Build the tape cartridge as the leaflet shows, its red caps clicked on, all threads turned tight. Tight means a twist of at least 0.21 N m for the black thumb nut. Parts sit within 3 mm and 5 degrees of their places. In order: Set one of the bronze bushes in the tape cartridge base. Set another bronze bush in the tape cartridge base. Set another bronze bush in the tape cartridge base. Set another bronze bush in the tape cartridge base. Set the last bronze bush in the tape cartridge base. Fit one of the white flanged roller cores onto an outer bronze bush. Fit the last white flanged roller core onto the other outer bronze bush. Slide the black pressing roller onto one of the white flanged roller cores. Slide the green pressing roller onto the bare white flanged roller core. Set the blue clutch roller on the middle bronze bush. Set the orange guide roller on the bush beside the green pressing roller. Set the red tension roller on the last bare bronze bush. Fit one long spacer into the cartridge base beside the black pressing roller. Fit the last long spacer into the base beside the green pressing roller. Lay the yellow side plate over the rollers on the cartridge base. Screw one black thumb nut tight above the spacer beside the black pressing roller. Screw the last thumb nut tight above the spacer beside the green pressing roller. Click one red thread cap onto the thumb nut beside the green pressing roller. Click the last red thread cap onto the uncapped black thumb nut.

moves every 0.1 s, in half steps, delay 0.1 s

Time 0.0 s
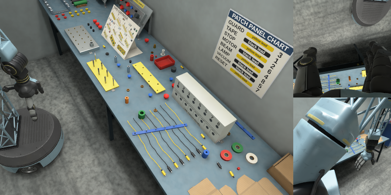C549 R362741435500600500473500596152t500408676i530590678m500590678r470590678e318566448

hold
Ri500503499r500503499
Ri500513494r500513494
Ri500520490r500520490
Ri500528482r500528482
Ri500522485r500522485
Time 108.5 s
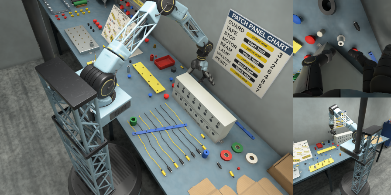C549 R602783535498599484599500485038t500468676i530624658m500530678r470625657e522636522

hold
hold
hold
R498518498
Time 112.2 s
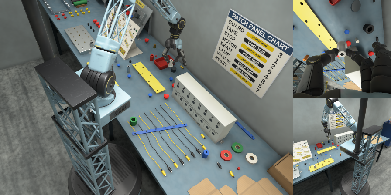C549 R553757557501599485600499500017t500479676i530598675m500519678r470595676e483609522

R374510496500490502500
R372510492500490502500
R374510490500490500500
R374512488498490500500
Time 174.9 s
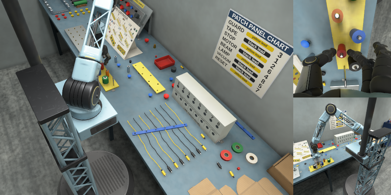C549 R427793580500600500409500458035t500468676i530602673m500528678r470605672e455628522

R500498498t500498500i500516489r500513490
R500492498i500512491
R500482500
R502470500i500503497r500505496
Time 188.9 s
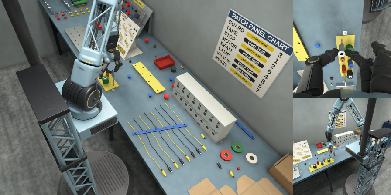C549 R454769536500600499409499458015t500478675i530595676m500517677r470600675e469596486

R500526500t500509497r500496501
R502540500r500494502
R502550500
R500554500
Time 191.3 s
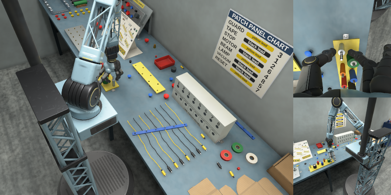C549 R454789536500600500409500458036t500469676i530623658m500528678r470624658e464610505

R500428500
R500430500
R500442500
R500462500
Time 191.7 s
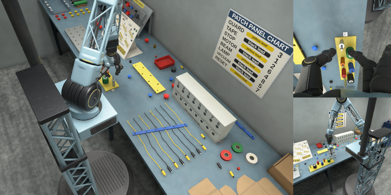C549 R454776536500600500409500458036t500469676i530625657m500528678r470624657e468601493

hold
hold
hold
R502500500
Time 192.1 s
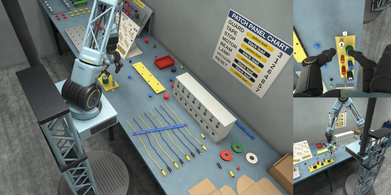C549 R454772536500600500409500458036t500469676i530625657m500528678r470624657e469598489

Rt500496502i500498502m500504502r500498502
Rt500484505i500490508m500519504r500490508
Rt500463506i500479515m500542504r500479515
Rt500448501i500472518m500548501r500471518
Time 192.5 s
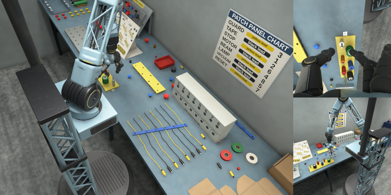C549 R454772536500600500409500458053t500462679i530619662m500538681r470619662e469598489

Rt500454497i500477513m500544496r500475514
Rt500469495i500484508m500527495
Rt500484495m500513496r500493503
Rt500490496
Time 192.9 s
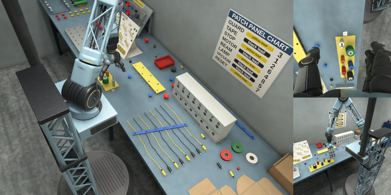C549 R454772536500600500409500458152t500413678i530593677m500588679r470592678e469598489

Rt500496498i500498500
R502500502500504500500t500501499i500495500m500497500r500496500
R508500504500512500500t500506500i500492500m500493500r500493500
R518500506500522500500t500510500i500490500m500490500r500490500
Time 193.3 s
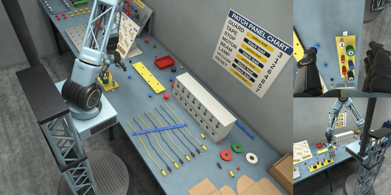C549 R454772536500600500409500459152t500410676i530588678m500588679r470588679e469598489

R526500510500534500500t500510499i500490499m500490499r500490499
R536502515500546500500t500509499i500490499m500490499r500489499e494504506
R544506519500558500500t500508499i500490499m500490499r500489499e494506510
R548508521500564500500t500507500i500490500m500489500r500489500e500510514
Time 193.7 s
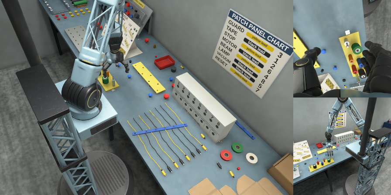C549 R460772539500600500401500486130t500421676i530575678m500575678r470575678e469599489

R552510523500568500500t500506500i500489500m500489500r500489500e502512514
R552510523500568498500t500507499i500488500m500489500r500489500e502512516
R552510523500568498500t500508499i500494500m500495500r500494500e502514516
R552510521500568500500t500509499i500495500m500495500r500495500e500514518
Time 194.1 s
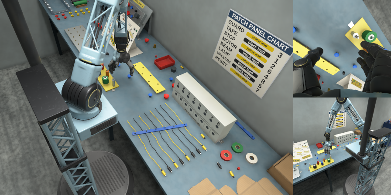C549 R471774543500600500406500534110t500429676i530562678m500562678r470562678e470601492

R554512521500568500500t500509500e500516520
R552512523500568500500t500499500i500497500r500497500
R550512523500568498500t500502501i500496500m500496500r500496500
R552512523500568498500t500501500i500500501m500499500r500500501
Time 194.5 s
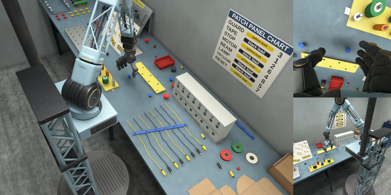C549 R482777548499600500434500575100t500435676i530558678m500559678r470558678e471604496

R552512523500568498500r500501500
R552514521500568500500t500504500m500501500
R552514521500568500500
R552514521500568500500
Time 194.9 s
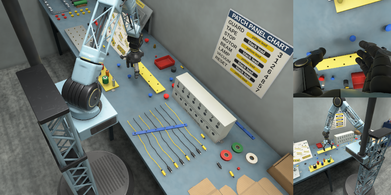C549 R491779552500600499471500596097t500437676i530559678m500558678r470558678e471609500

R552514523500568498500
R554514523500568498500
R552516523500568498500
R552516521502568500500
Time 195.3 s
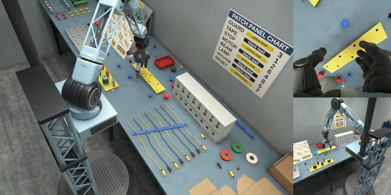C549 R502782556500600499521501598096t500439676i530559679m500558678r470559678e471614506

R552516521502568500500
R550516521500566498500
R544518521500560498500
R536516517500550498500
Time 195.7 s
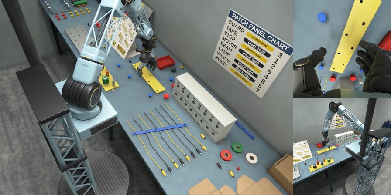C549 R513785561499600499565501576096t500439676i530559679m500558678r470559678e472620511

R532512511500538500500
R520508506500524500500
hold
hold
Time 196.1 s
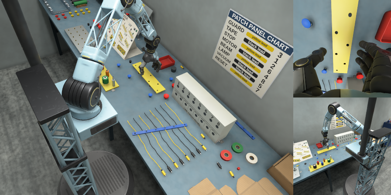C549 R519788564499600499584501554096t500439676i530559679m500558678r470559678e472626515

hold
R500500498
R500512500502502500500
R498526500e500516510
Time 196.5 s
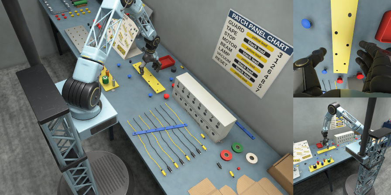C549 R519788563500600499584500554096t500439676i530559679m500558678r470559678e471626516

R500540498e504526516
R500546498e510530518
R500548500e514532516
R500546500t500502500i500499500m500498500r500498500e514532514
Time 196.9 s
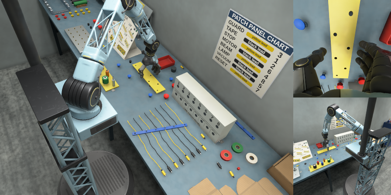C549 R519796563500600500585500553096t500439676i530559679m500558678r470559678e473630518

R500534500t500505500i500496500m500495500r500495500
R500520500r500494500
Ri500496500m500495500r500494500
Rt500503500i500496500m500495500r500495500
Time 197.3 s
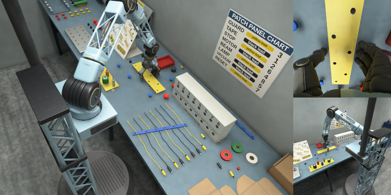C549 R519803563500600500585500553088t500442676i530556678m500554678r470554678e475636521

Ri500496500m500495500r500495500
Rt500502500i500496500m500495500r500495500
Rt500504500i500495500m500495500r500495500
Rt500505500m500495500r500499500
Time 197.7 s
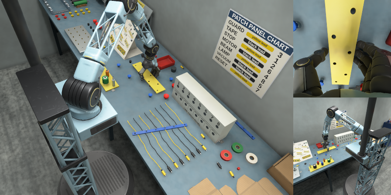C549 R519803564500600500585500553081t500444676i530552678m500549678r470549678e475636521

Ri500495500m500501500
Rt500500499i500495500m500501500r500501500
R500498498t500499500i500495500
R500490498t500503500i500499499m500498500r500498500
R500480500t500510500i500497499m500495500r500495500
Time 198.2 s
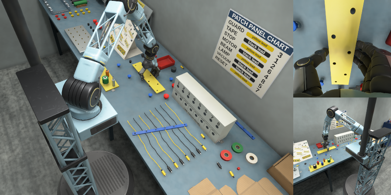C549 R519803563500600500585500553079t500446676i530548679m500549678r470549678e475636521

R500464500t500516499i500494499m500492500r500492500
R500452500t500515498i500493499m500492499
R500434498t500514498i500490499m500490499r500491499
R496424500500496500500t500512498i500489499m500490499r500490499
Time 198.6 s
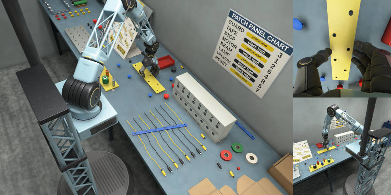C549 R519796564500600500585500553061t500458675i530543678m500542678r470543678e473631518

R478432504500472498500t500499501i500499501m500499501r500498500
R456448509500446500500t500499502i500499501m500499501r500498501
R444460511498432500500t500501502i500498501m500497501r500497501
R444462511498428500500i500496500
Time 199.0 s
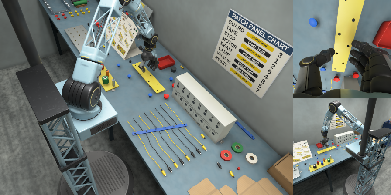C549 R514783564500600501573499568049t500464675i530537678m500537678r470537678e469621512

R442464511500428500500t500504500i500495500m500495500r500495500
R442464509500428500500t500505500i500495500m500495500r500495500
R444464509500430500500t500505500m500495500r500495500
R444466511498430500500t500505500i500496500m500495500r500495500
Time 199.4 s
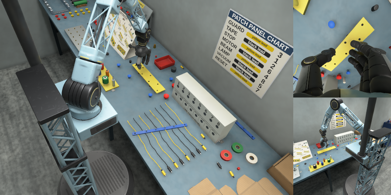C549 R502775567501600501530499595040t500468676i530532678m500531678r470532678e467614507

R444466511498430500500t500505500i500496500m500495500r500495500e490476482
R444466511500430500500t500505500i500496500m500495500r500495500e490476482
R444466511500430502500t500505500i500496500m500495500r500495500e494478480
R444468509500428502500t500505500i500496500m500495500r500495500e498482480
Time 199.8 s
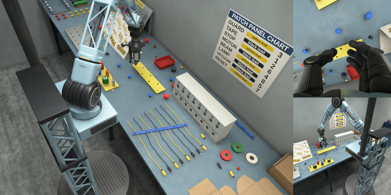C549 R491768569501600501479500598029t500473676i530527678m500526678r470526678e465608502

R444468511500428500500t500504500i500496500m500495500r500495500e500482480
R442468511500430500500t500504500i500496500m500495500r500495500e500484480
R442468511500430500500t500504500i500496500m500495500r500495500
R444472511498430500500t500504500i500496500m500495500r500495500
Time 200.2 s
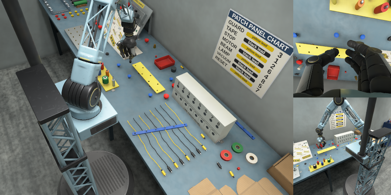C549 R480762571501600501438500579019t500478676i530523678m500521678r470521678e464604498

R444486509498430500500t500504500i500496500m500495500r500495500
R444504509500430500500t500504500i500496500m500495500r500495500
R444528511500430502500t500504500i500496500m500495500r500495500
R442544511500430502500t500504500i500496500m500495500r500495500
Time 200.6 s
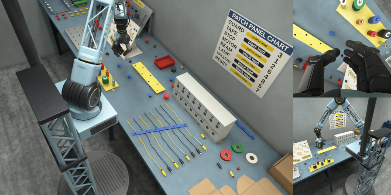C549 R469758573501600500408501539010t500482676i530519678m500515678r470515678e464603497

R442554511500430500500t500504500i500496500m500495500r500495500
R442554511500430500500t500504500i500496500m500495500r500495500
R446550509500434500500t500504500i500496500r500496500
R454548509502440500500t500504500i500496500
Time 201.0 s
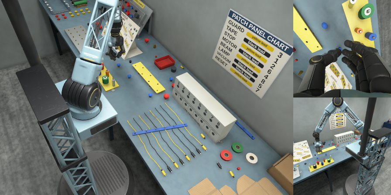C549 R455768576501600500402500482000t500487676i530514678m500509678r470509678e466610504

R464540507502452500500t500504500i500496500
R472528503500466500500i500495500
R486514502500482500500t500503499i500499500m500497499r500499500
Rt500504498m500496498r500498499
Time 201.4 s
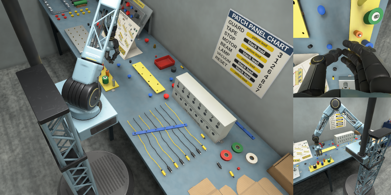C549 R447777578501600500414501449000t500489676i530509678m500509679r470507678e467617510

Ri500500499
hold
Rt500503499i500501500m500497499r500501500
R506500498500506502500t500490501i500512502m500509501r500513502
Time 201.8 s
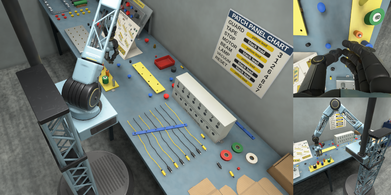C549 R447778578501600500415501447000t500490676i530508677m500509679r470505677e467617510

R512500496500514502500t500470503i500532503m500527502r500535503
R522498496500526502500t500456501i500538502m500544500r500541502
R528498495500536502500i500539499m500536499r500541499
R538500493500548500500t500471498e492490494
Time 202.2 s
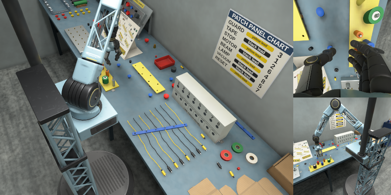C549 R449778578500600500411500455039t500469678i530533680m500531681r470532681e468617510

R546502491500556500500t500484498i500514498m500514498r500515498e488490496
R550502491500564500500m500508499
R552502489500566500500
R554504487498566500500
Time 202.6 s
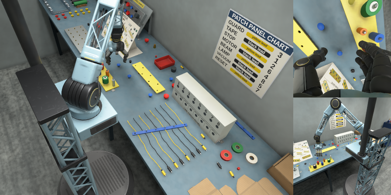C549 R459778576499600501400499499093t500441677i530558678m500557679r470558678e467615509

R554506489498566500500
R554508489500568500500
R554506489500568500500
R554506489500566500500
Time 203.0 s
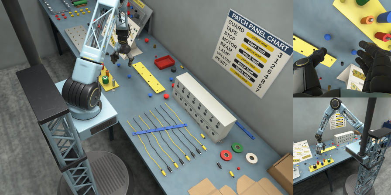C549 R470779573499600501411499546094t500440676i530558678m500558678r470558678e467615508

R554506489498566500500
R554508489498566500500
R554508489498566500500
R554508489500566498500
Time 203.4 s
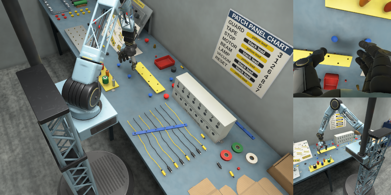C549 R481781571499600500443499582094t500440676i530558678m500558678r470558678e468615508

R554508491500566498500
R552508491500566500500
R554508489500568500500e496510510
R554510487500568500500
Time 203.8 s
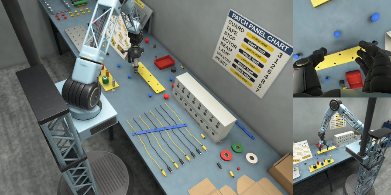C549 R492782569499600500487500599094t500440676i530558678m500558678r470558678e468617510

R552510489500566500500
R554510489498566500500
R556510489498566500500
R552510491500566500500
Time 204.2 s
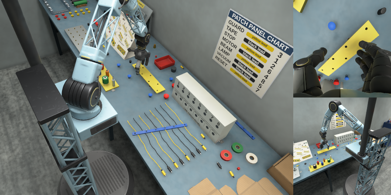C549 R504784566499600500536501593094t500440676i530558678m500558678r470558678e468620512

R550512489500564498500
R548512489500560498500
R544512491500554500500
R536510493500542500500
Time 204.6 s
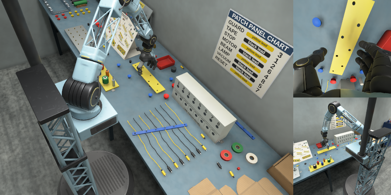C549 R513787564499600500569500572094t500440676i530558678m500558678r470558678e469623515

R526508494500530500500
R514504498500518500500
hold
hold
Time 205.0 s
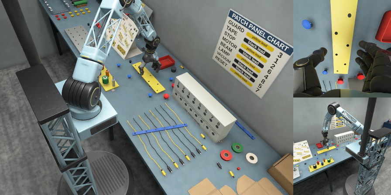C549 R519788563499600500585501553094t500440676i530558678m500558678r470558678e470626516

hold
R498512500500498498500
R498528500
R498542500500498498500
R500548500
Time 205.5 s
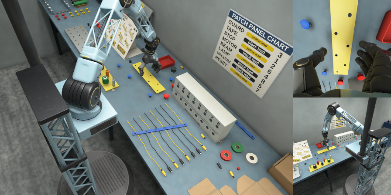C549 R518791563500600500585500553094t500440676i530558678m500558678r470558678e470628517

R500550498e508536522
R500548498t500502500i500498500m500499500r500499500e508536520
R500536500t500505500i500495500m500496500r500496500
R500522500
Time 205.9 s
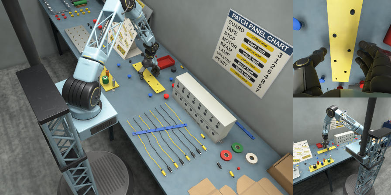C549 R518801563500600500584500554094t500440676i530558678m500558678r470558678e472635521

Ri500495500m500496500r500495500
Ri500495500m500495500r500495500
Ri500495500r500495500
Rt500503500i500495500m500495500r500495500
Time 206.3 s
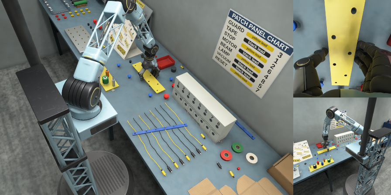C549 R518804563500600500584500554086t500444676i530552678m500554678r470553678e473637522

Rt500504500i500495500m500495500r500495500
Ri500495500m500495500r500495500
Rt500504500i500501500m500495500r500495500
Rt500500499i500499500m500500499r500500499
